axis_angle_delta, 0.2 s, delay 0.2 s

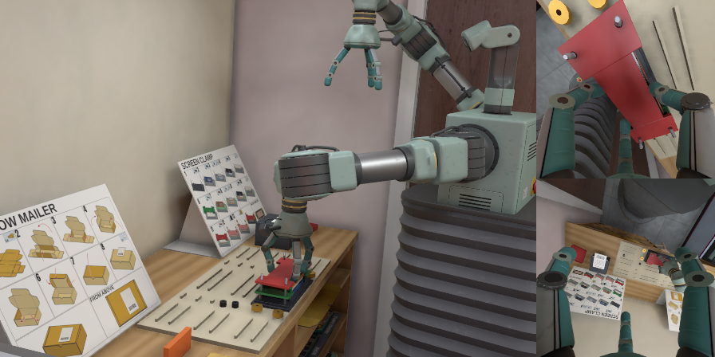R 382 2 512, 0 0 -100, 0 100 0, 142, tips 0 -82 147, 71 41 147, -71 41 147. L 392 293 68, 0 0 -100, 97 23 0, 69, tips 0 45 147, 35 -21 147, -37 -22 147. Base. Camera -282 1517 577, 51 -84 -20, -85 -53 6

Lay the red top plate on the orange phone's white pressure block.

right position: 0.0 0.0 0.0
left position: 0.0 0.0 -0.1; rotation: -0.67 0.74 0.07 0.1; gripper: 7.3; thumb: 0.0 0.3 0.0; index: 0.2 -0.1 0.0; middle: -0.2 -0.1 0.0
base: 0.0 0.0 0.0
